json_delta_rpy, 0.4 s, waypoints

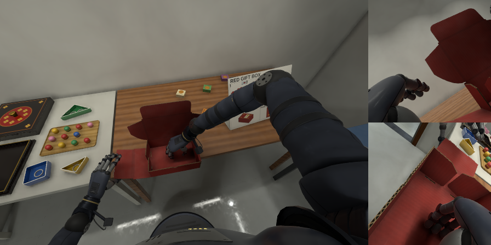R 451 -29 799, -3 -5 -100, -4 100 -5, 41, tips 15 19 124, 21 75 126, 4 74 125, -13 75 122, -27 77 109. L 401 243 857, 73 -35 -58, -56 18 -81, 96, tips 16 13 123, 21 -106 124, 4 -106 126, -13 -107 122, -28 -104 102. Base. Head -9 52. Camera 121 -12 1486, 62 -9 -78, -15 -99 0

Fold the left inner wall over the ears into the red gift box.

{"right": {"position": {"x": -0.8, "y": -1.5, "z": -9.9}, "rotation": {"roll": -1.1, "pitch": 0.8, "yaw": 0.1}, "grip": 0.51, "thumb": {"thumb_x": 0.1, "thumb_y": 0.0, "thumb_z": 0.0}, "index": {"index_x": 0.0, "index_y": 0.1, "index_z": 0.5}, "middle": {"middle_x": -0.7, "middle_y": 18.3, "middle_z": 4.3}, "little": {"little_x": -0.1, "little_y": 0.1, "little_z": 0.0}}, "left": {"position": {"x": 10.2, "y": -24.4, "z": 59.0}, "rotation": {"roll": -4.2, "pitch": 6.0, "yaw": -0.8}, "thumb": {"thumb_x": -0.6, "thumb_y": -1.7, "thumb_z": 0.3}, "index": {"index_x": -0.1, "index_y": 0.8, "index_z": 0.6}, "middle": {"middle_x": 0.0, "middle_y": -0.1, "middle_z": 0.0}, "ring": {"ring_x": 0.0, "ring_y": -0.1, "ring_z": 0.3}, "little": {"little_x": -0.6, "little_y": -0.1, "little_z": -0.4}}, "base": {"forward": 0.1, "left": 0.0, "turn_left": 0.0}, "head": {"pan": 0.2, "tilt": 0.0}}
